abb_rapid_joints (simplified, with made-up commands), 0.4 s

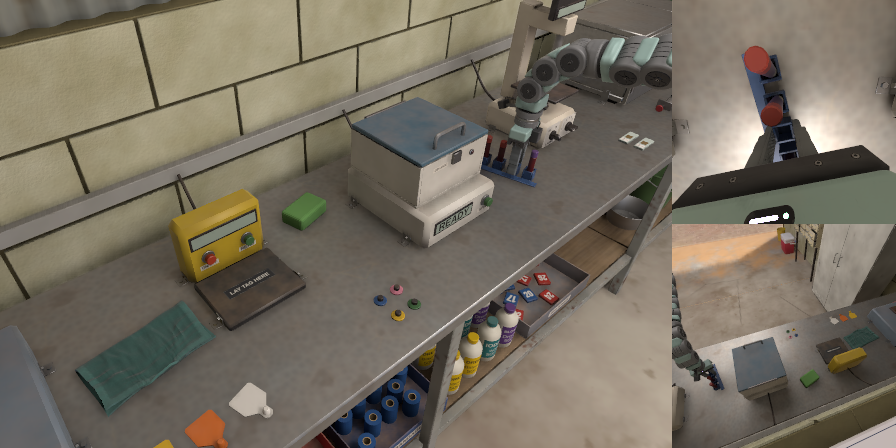R joints -41 14 22 7 32 -26 -7, 661 37 26, 0 0 -100, 14 -99 0, 29. Torso joints 541. Base. Camera 160 1299 855, 54 -55 -64, -72 -70 0
MoveAbsJ [-40.5,14.0,22.0,6.6,31.8,-26.5,-7.1], v10, fine, tool0;
g_MoveTo 29.4;
Set_torso [541.2];
Set_base [0.0,0.0,0.0];

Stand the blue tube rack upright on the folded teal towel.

MoveAbsJ [-40.7,10.0,24.5,12.5,40.5,-30.3,-0.2], v100, fine, tool0;
g_MoveTo 25.0;
Set_base [0.1,0.0,0.0];
